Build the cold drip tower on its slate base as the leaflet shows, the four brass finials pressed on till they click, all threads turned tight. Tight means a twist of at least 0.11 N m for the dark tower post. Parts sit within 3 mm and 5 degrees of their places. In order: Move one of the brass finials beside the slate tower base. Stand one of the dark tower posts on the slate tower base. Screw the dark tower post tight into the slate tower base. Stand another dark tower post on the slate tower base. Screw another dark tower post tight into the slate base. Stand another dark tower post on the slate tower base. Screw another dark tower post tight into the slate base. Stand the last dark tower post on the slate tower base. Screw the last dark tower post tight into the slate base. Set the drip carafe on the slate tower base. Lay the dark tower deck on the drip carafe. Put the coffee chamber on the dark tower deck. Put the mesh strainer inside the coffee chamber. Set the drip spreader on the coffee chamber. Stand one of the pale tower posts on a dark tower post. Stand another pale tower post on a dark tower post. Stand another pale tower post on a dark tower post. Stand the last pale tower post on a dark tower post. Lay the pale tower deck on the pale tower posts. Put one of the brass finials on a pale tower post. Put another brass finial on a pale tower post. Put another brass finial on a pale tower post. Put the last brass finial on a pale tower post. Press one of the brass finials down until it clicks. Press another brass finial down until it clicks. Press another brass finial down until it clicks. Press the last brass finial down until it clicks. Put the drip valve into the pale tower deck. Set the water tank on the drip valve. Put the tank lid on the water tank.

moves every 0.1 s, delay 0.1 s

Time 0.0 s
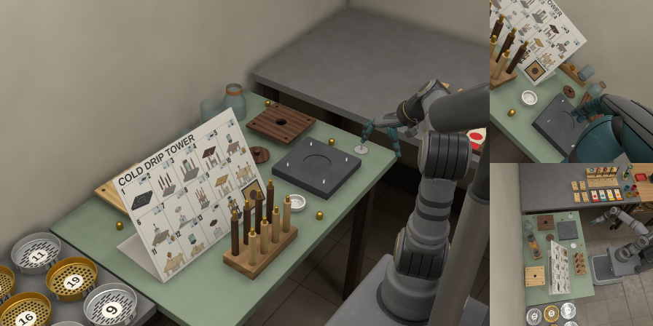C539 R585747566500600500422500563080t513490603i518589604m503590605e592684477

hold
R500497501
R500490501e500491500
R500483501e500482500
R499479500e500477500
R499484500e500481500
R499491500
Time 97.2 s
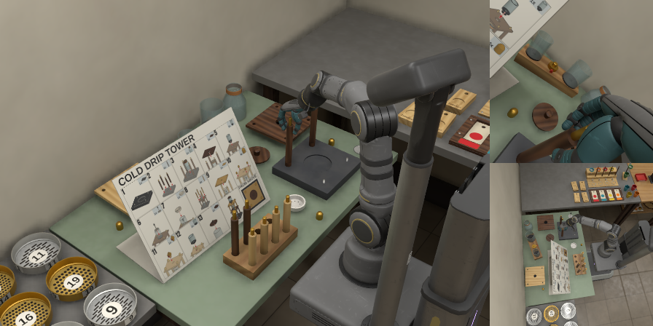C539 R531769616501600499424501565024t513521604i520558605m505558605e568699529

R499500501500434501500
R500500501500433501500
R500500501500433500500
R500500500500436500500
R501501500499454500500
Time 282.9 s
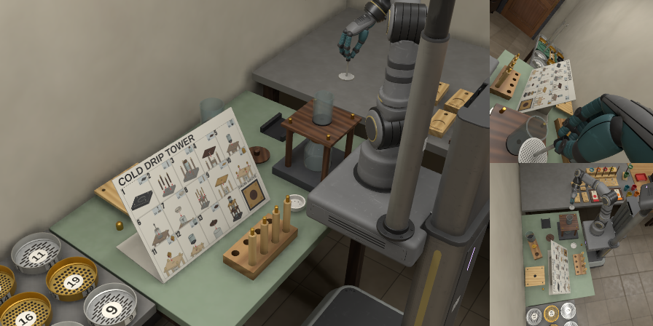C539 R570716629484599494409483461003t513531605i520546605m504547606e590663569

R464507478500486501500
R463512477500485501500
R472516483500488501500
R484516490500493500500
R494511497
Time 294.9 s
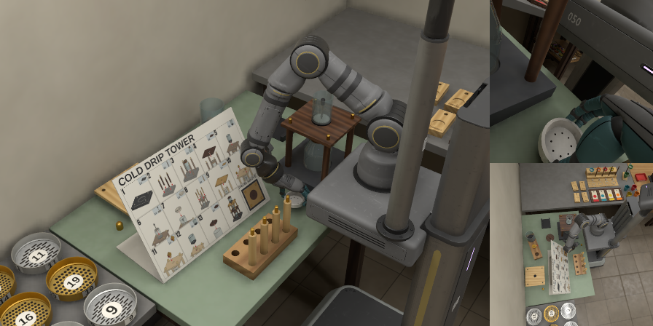C539 R533802579511597524591500458053t513505605i520571605m505572605e539689580

R503438508500519500500
R503435509500522499500
R503434509500523500500
R503434509499524500500
R503434509499524500500
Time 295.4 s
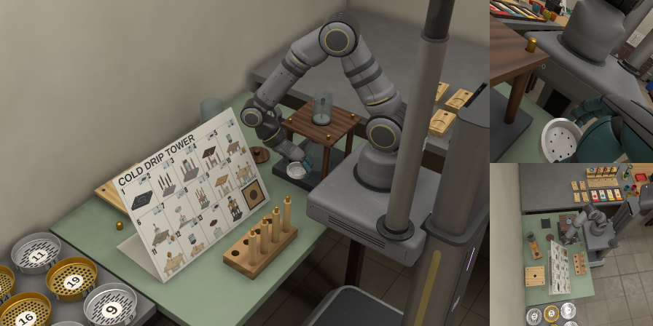C539 R534776582517597520576501435053t512505605i520571605m505571605e556673579

R503434509499524499500
R503435510500524499500
R505439513500524499500
R507444518500524499500
R510452524499523499500
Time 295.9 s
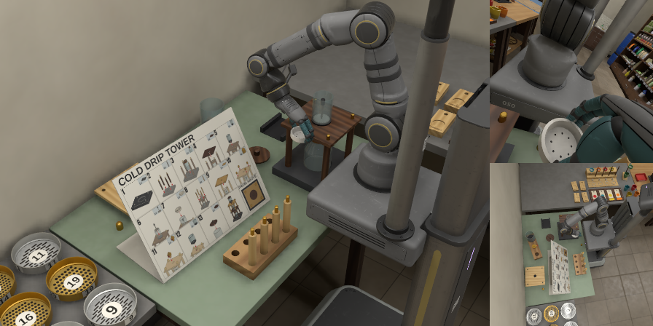C539 R536747585522597513548501412053t512505605i520571605m505571605e572665572

R513460530500523499500
R516471535500522500500
R518480538500520500500
R516489534500516500500t502513500
R513495529500512499500
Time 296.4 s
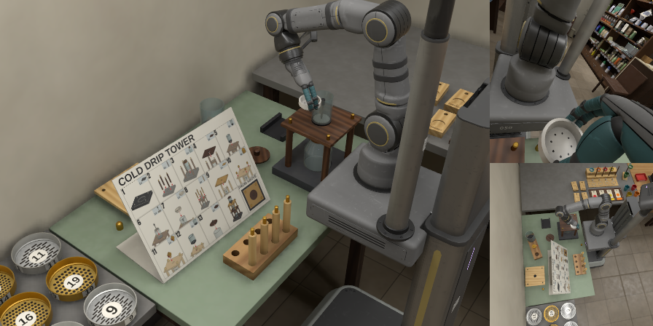C539 R542731598525597504515500401053t512505605i520571605m505571605e579664571

R513499528500511499500
R516502533500513499500
R519507539500515500500
R519512540500515500500
R515516531500511500500
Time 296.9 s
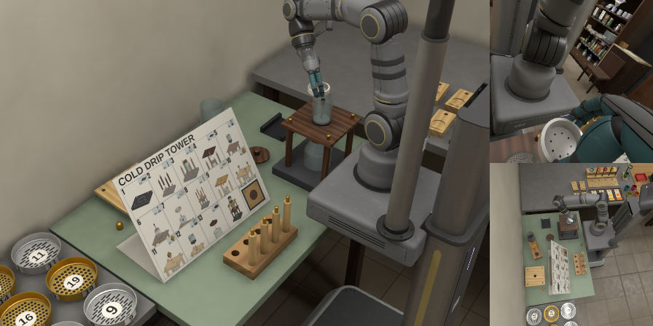C539 R549730612526597498495500400053t513505605i520571605m505571605e578665577

R509516518501507500500
R503511507
hold
hold
hold
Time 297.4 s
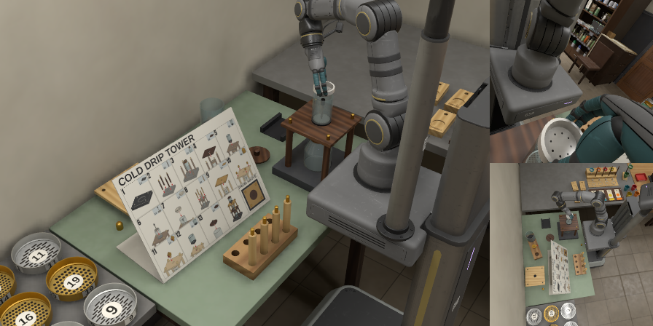C539 R553736620526597496484500401053t513505605i520571605m505571605e576667583

R500500500t500513500
hold
R500501500
R501504500500500499500
R501507499
R501508499
R500508500
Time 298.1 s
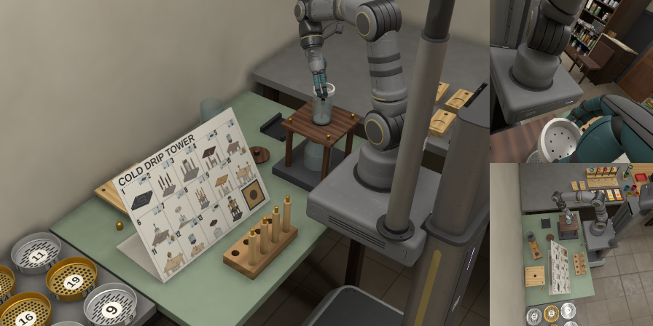C539 R553737619526596496484501401053t513505605i520571605m505571605e576667583

R500508500
R500506501
R500503500
hold
hold
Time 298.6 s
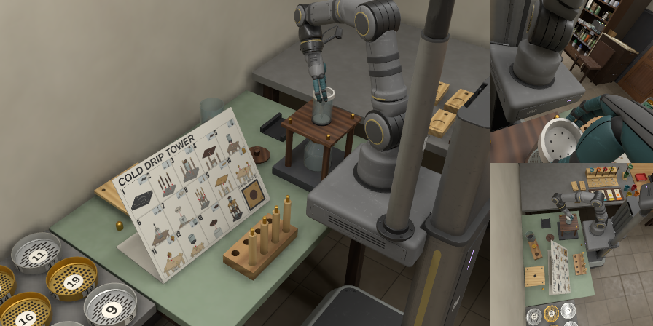C539 R553740619526596496484501401053t513505605i520571605m505571605e576667583

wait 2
Rt500507500i500497500m500497500
Rt499500500i500499500m500499500
Rt500499500i500501500m500501500
Rt500498500i500502500m500502500
Rt500498500i500503500m500503500
Rt500498500i500503500m500503500
Rt500494500i500509500m500508500
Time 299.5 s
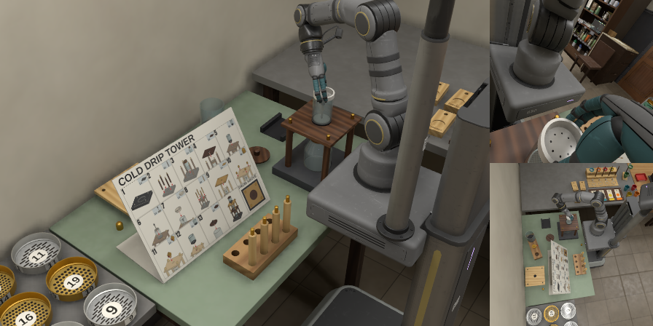C539 R553740619526596496484501401059t513502605i520574605m505574605e576667583

hold
Rt500497500
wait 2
R500499501t500500499
R500496501
R500491501
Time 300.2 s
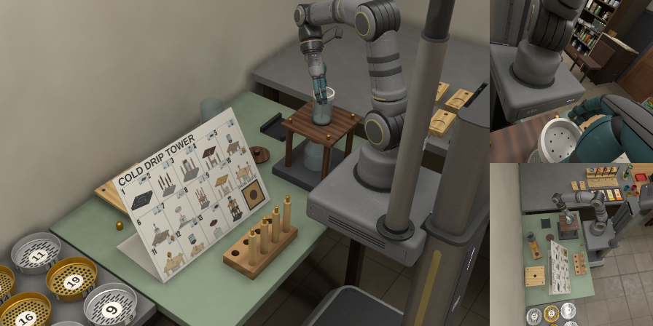C539 R553740619526596496484501401071t513498605i520582605m505581605e576667583

R500487500t500499500
R500486500
R500488500
hold
hold
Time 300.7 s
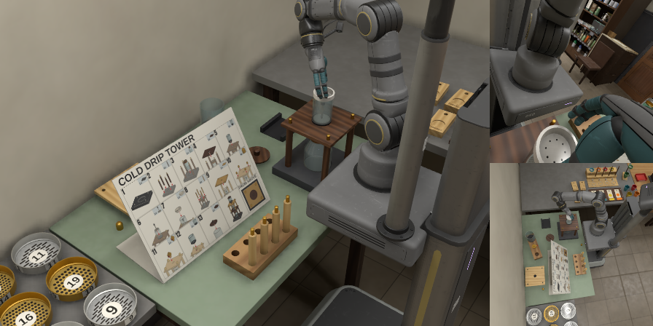C539 R553735619526596496484501401072t513497604i520582605m505581605e577666582

hold
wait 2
R499493500t500503500i500497500m500497500
R498487497t500508500i500492500m500491500
R494480485500498501500t500512500i500488500m500488500
R489479471500497503500t500511500i500488500m500488500
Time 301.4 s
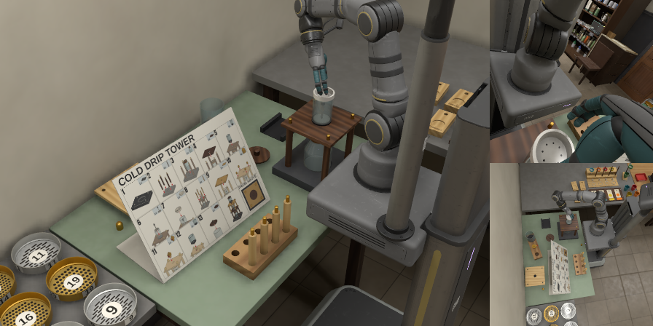C539 R553732619526596496484501401062t513502605i520577605m505576605e577666581

R483482455499496504500t500511500i500488500m500489500
R480487446499496505500t500509500i500495500m500495500
R478493441499495505500t500503500i500495500m500496500
R477497439499495505500t500503500
R477500439499495505500t500501500
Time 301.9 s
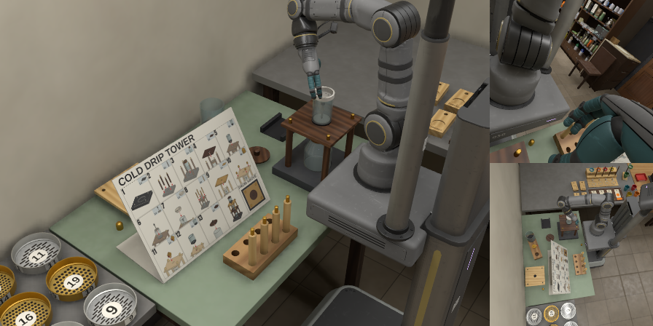C539 R545726597520598498491500400037t513514605i520564605m505564605e583663569

R477501439498495506500t500506499i499496499m500496499
R477505440498495506500t500501500i500499500m500499500
R477511441498495506500
R478521444498495506500i500502500
R480530448498495506500i500501500
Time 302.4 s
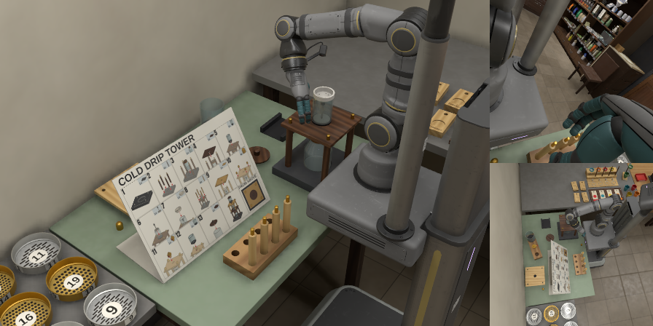C539 R535728571513599498499498400033t513516605i520562605m505562605e589662559

R484541456498495506500
R487550463498495506500
R489556470498495506500
R490558475498496505500
R492557481499497505500
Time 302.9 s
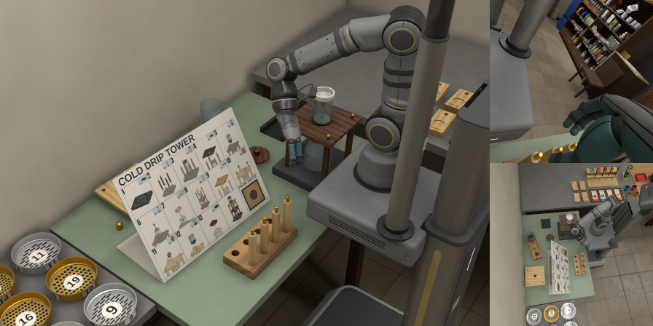C539 R528748552505600496507496400034t513516605i520563605m505562605e586662560

R494552485499498504500
R497541492
R499528496500499501500
R500514500
hold
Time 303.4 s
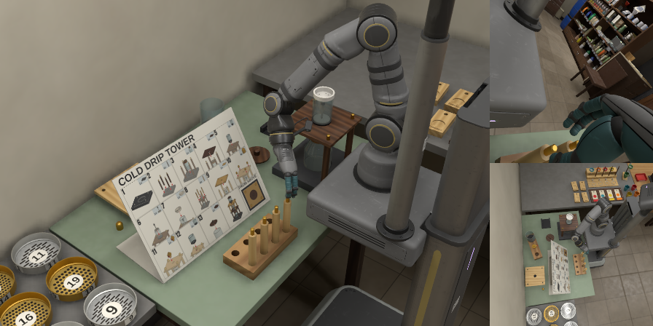C539 R526767547501600495510495401034t513516605i520563605m505562605e573664568

hold
hold
R499506501
R499514502499500501500
R499523502
R500528502
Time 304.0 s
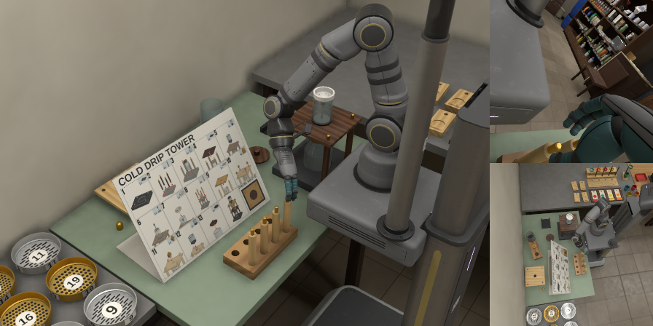C539 R526770547501600495511495401034t513516605i520563605m505562605e570665570

R500527501
R500522501
R500513501
hold
hold
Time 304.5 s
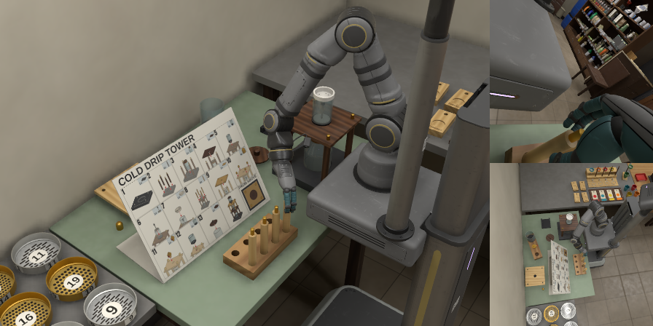C539 R526780547500600494510494401034t513516605i520563605m505562605e562669575

hold
Rt501507500i498494500m498493500
Rt501510500i498490500m498490500
Rm499491500
Ri499494500
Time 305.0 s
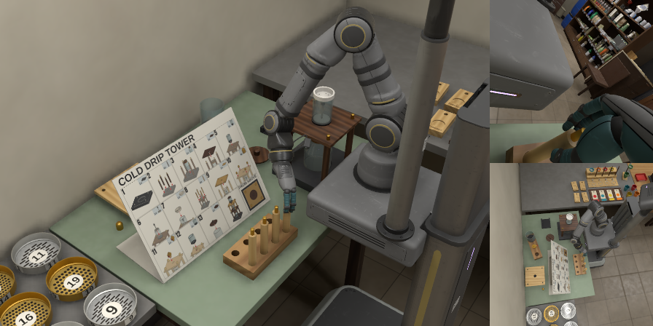C539 R526781547500600494510494401021t514522605i518556605m503555605e562669575

hold
Rt500503500
Rt500504499i500497499
Rt500506498i500496499m500498499
Rt500507498
Ri499495499m500497499
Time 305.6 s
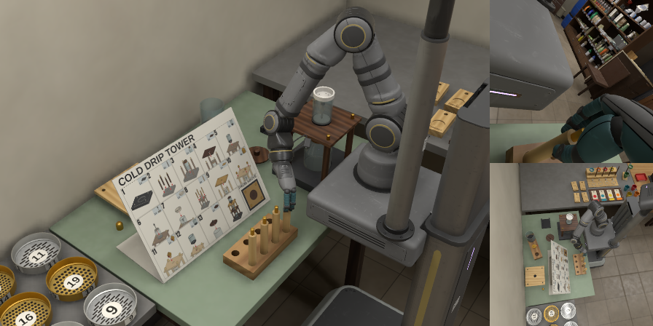C539 R526781547500600494510494401014t514526605i518553605m503553605e562669575

Rt499507498
Rm500497499
hold
R500499501
R500493501
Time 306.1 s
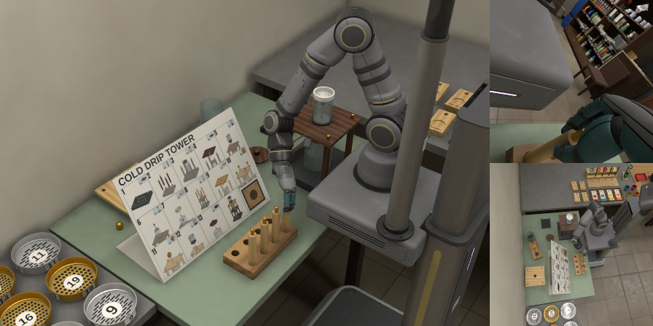C539 R526781547500600494510494401014t513526604i517552606m503552605e562669575

R500485501
R500473502
R499463504500501500500
R495454513500504500500
R492449523500507500500
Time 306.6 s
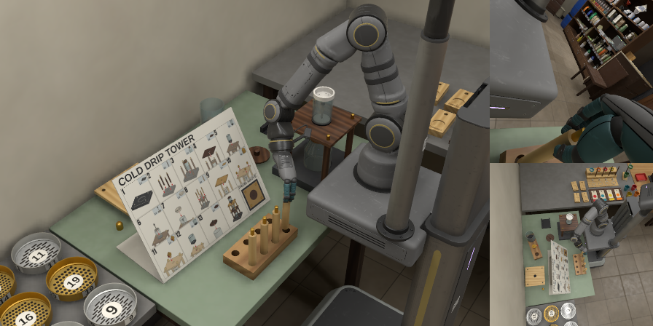C539 R526771548500600495510495401014t513526604i517552606m503552605e568666571

R490447533500510500500
R489447537500510499500
R488448539500511499500
R487448539500511499500
R488449540500511500500
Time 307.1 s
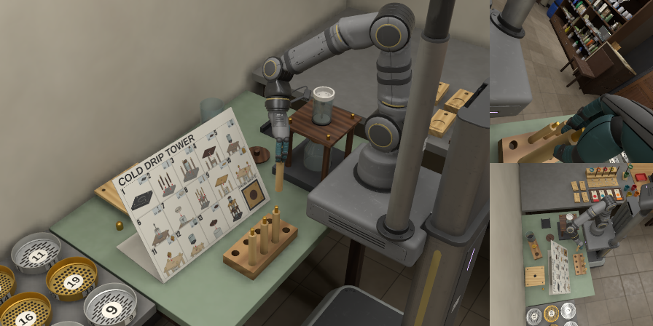C539 R521748562500600495495495400014t513526604i517552606m503552605e581663565

R489450542500511500500
R492453546500512500500
R496458550500513500500
R501467555500513500500
R505475557500512500500
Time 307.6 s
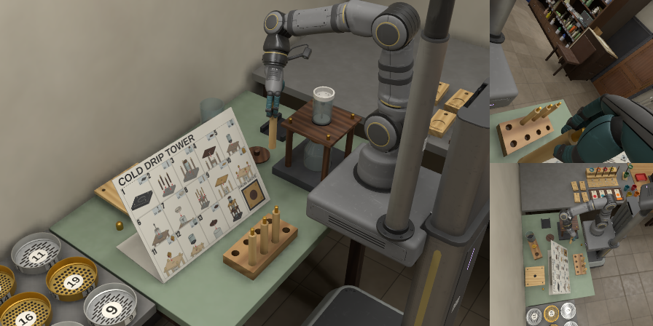C539 R517727581498600495477495403014t513526604i517552606m503552605e582663566

R507485551500510500500
R508492542500508500500
R508497533500506500500
R509499529500505500500
R513500536500506500500
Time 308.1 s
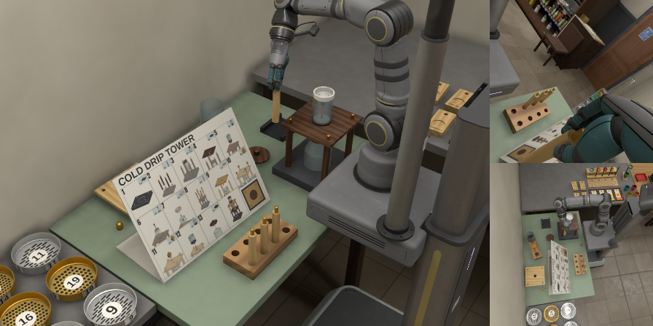C539 R520721601498600495464495407014t513526604i517552606m503552605e580663572

R519500545500508500500
R527500553500510500500
R533500554501511500500
R539500551501511499500
R544499548500511499500
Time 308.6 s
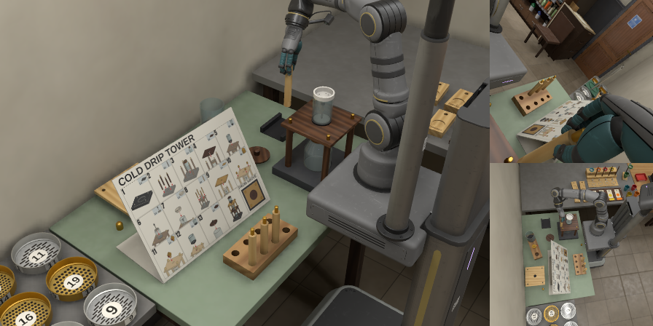C539 R531721621497600496452495412014t513526604i517552606m503552605e578665579

R547499545500511500500
R546501541500511500500
R539506533501509500500
R529512525501506499500
R517516515500504499500
